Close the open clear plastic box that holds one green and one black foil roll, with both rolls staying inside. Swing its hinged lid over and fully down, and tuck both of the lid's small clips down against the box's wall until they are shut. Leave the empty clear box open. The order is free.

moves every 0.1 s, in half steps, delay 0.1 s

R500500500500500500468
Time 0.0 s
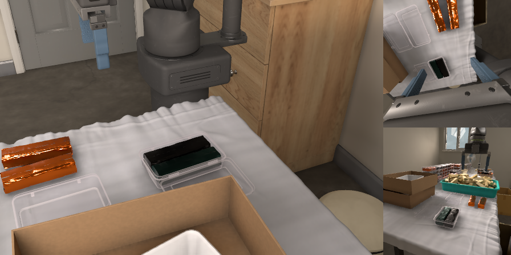C535 R458588430500600500461500592110

R517506493502500500500
R546514481506498503500
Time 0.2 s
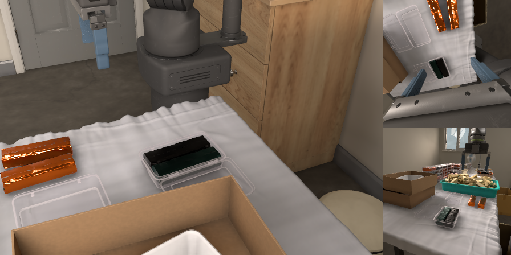C535 R458588430500600500461500592110

R572522470508498503500
R585528464510498504500
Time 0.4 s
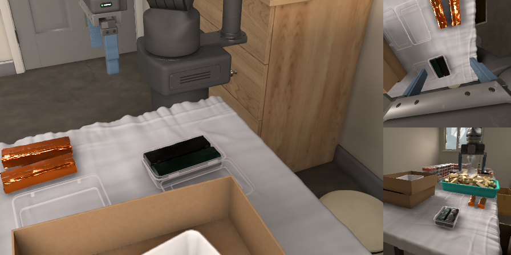C535 R464590427498600503460497592095

R594532461511498504500
R594534461511498504500
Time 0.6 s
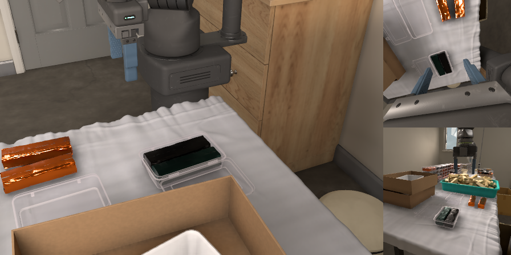C535 R473593423497600506459493591078

R590534462510498504500
R592538461510496504500
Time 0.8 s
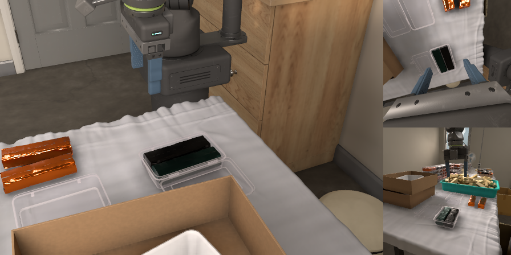C535 R483597419495599511459488590078

R592540461510496504500
R590544462510498504500
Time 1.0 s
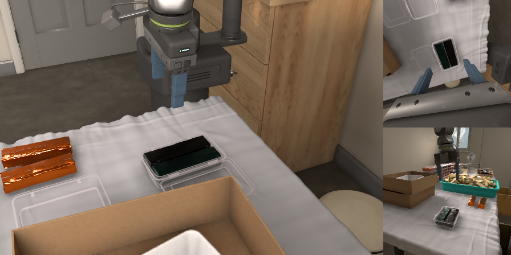C535 R493601415493599514458484589078

R587548464510498504500
R585552464511498504500
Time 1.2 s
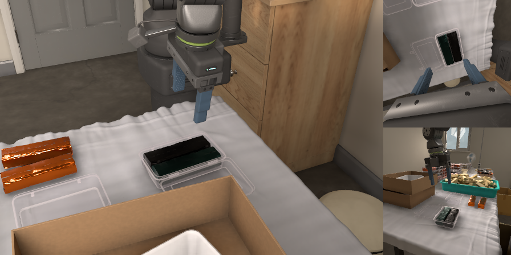C535 R502605412491598518458480588078

R583558465511498504500
R576562468510498504500
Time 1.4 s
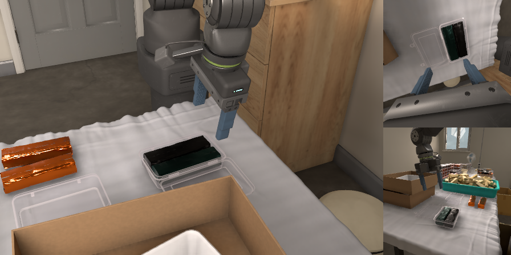C535 R511611408489597522457475587078

R563558474508498503500
R546546481506498503500
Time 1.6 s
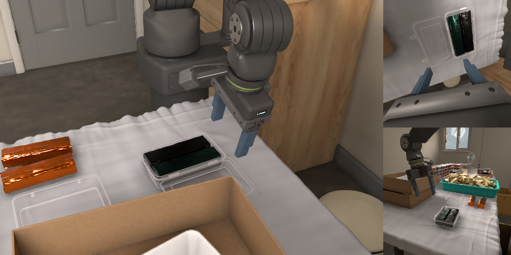C535 R519618404487596525457471586078

R524526490
R511512496
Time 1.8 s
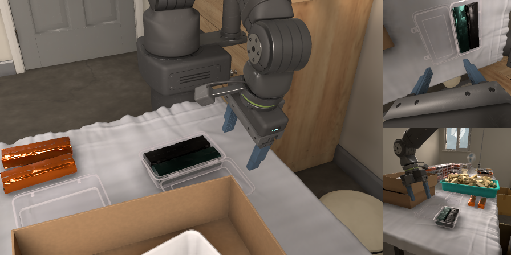C535 R523622403486595527457469585078

R502502498
hold
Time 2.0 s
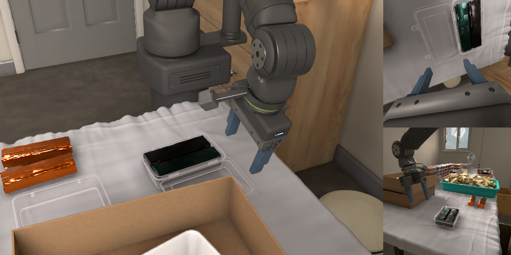C535 R524623403486595527457469585078

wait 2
R498500500502500500500
hold
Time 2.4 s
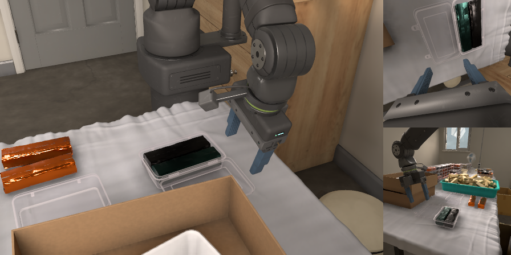C535 R524623403486595527457470585078

hold
R502504502
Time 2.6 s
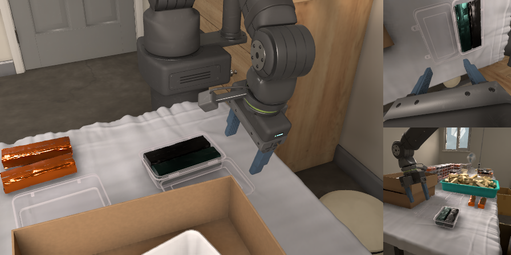C535 R524623402486595528457469585078

R504526503
R504550503
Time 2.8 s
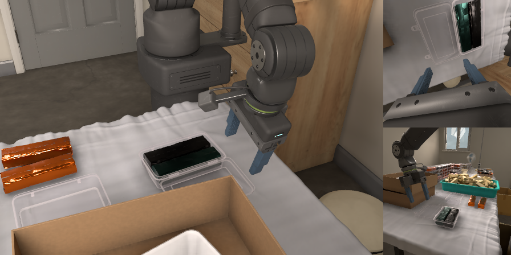C535 R524623403486595528457469585078

R504562503
R504562503
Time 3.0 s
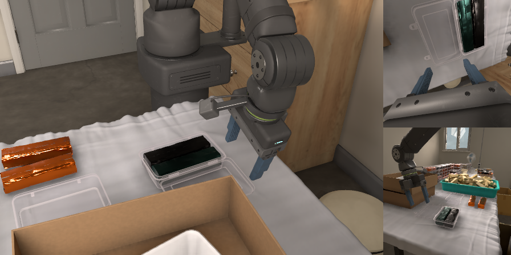C535 R524628403486595528457469585078

R501564506
R496558511
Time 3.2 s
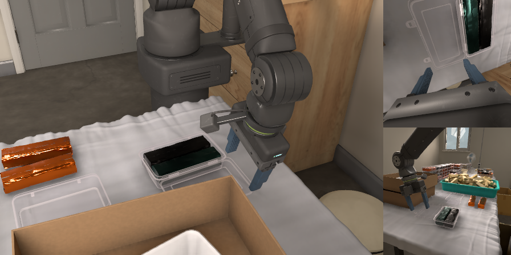C535 R525635403486595528457469585078

R493536515
R491510515
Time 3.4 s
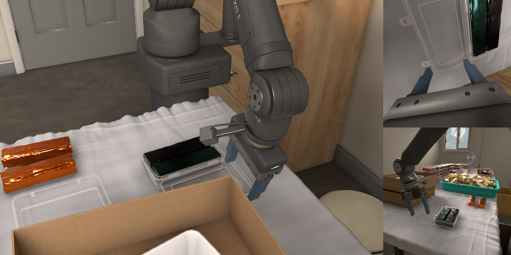C535 R524641404486595528457469585078

R494486509
R500468502
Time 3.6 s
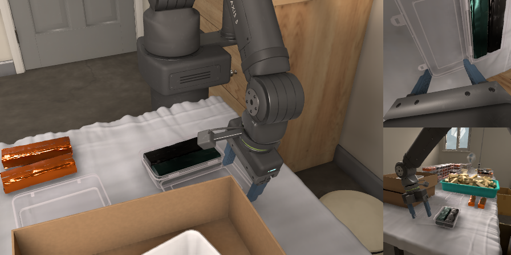C535 R523643406486595528457469585078

R500450502
R497438508
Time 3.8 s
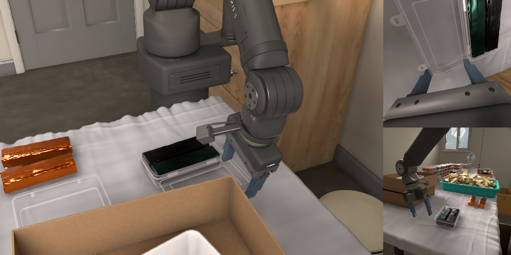C535 R523640406486595528457469585078

R488426522
R482422535
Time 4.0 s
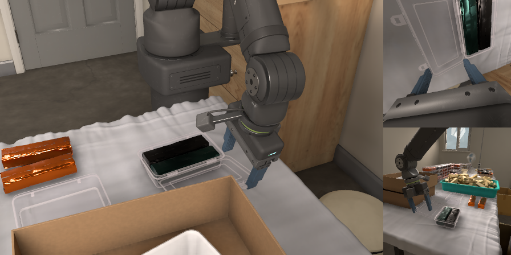C535 R523633407486595528457469585078

R473426552
R465436565498500500478
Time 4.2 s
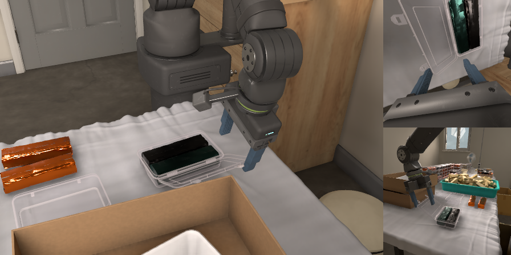C535 R521625410486595527457469585078

R457464564487500494500
R454496555474500485500
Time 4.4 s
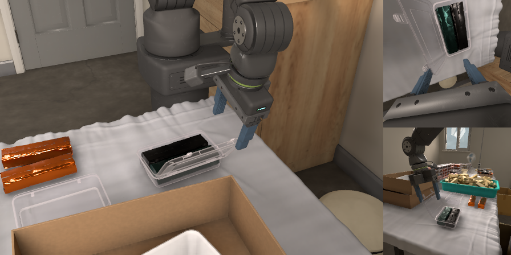C535 R517618417486595527457470585078

R447516552468500482500
R446526546466500484500
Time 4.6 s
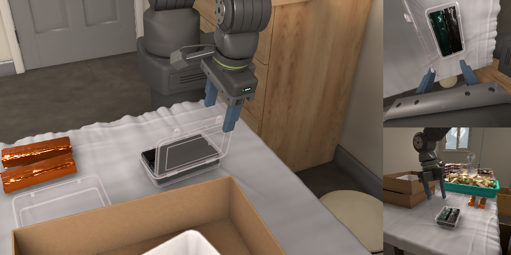C535 R513617423491598518455480587056

R458534542466500484500
R475540538467500482500
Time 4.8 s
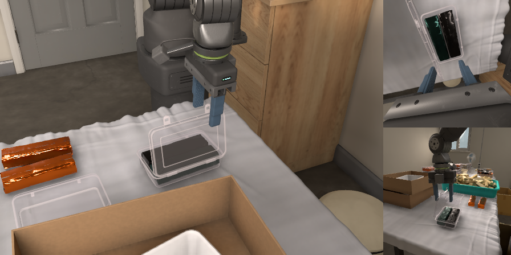C535 R507620428497600506454494589056

R484548534467500482500
R485552530468500484500
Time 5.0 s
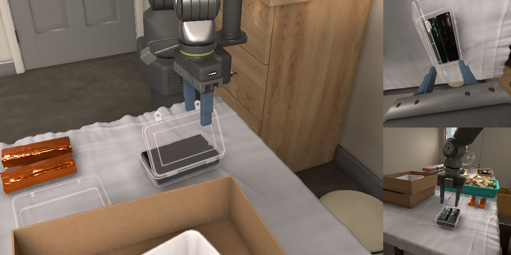C535 R504624432504600493454508589056

R486552522476500488500
R489550514485500493500
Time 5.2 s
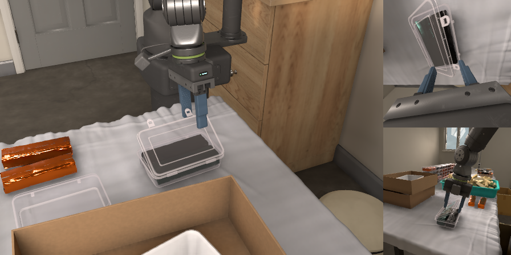C535 R502630436510598482455521587056

R495544507
R497536504500500500516
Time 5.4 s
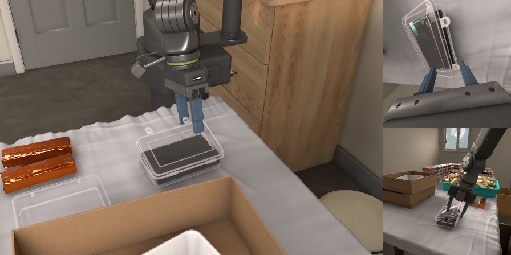C535 R501635437513596476456527586056

R500520500500500500500
R500508498
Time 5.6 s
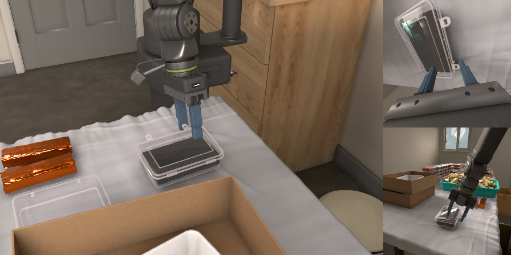C535 R501639438513596476456527586056

hold
hold
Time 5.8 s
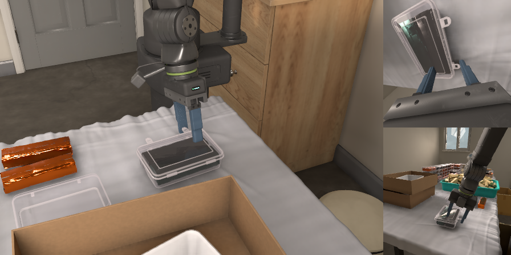C535 R501640438513596475456528586071

hold
hold
hold
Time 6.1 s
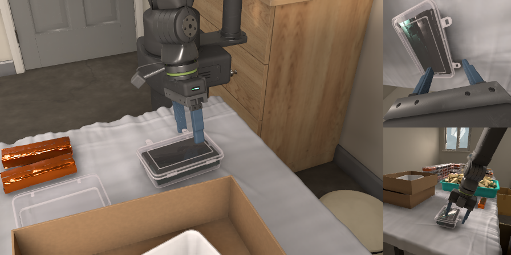C535 R501640438513596475456528585072

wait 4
R495482503
R493466505
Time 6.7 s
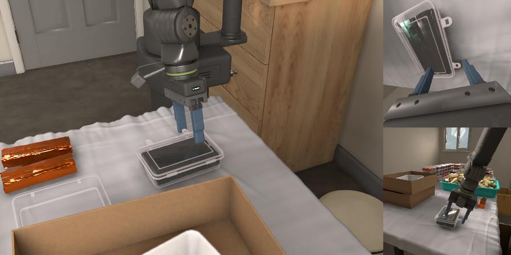C535 R501640438513596475456528585072

R499472494
R507494481
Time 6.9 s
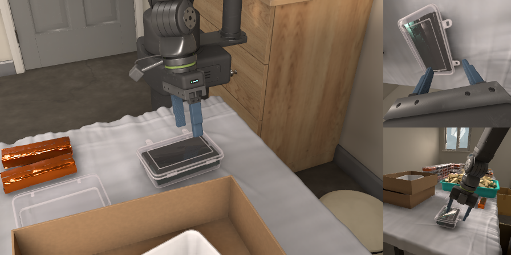C535 R500635438513596475456528585072

R507516481
R503530492
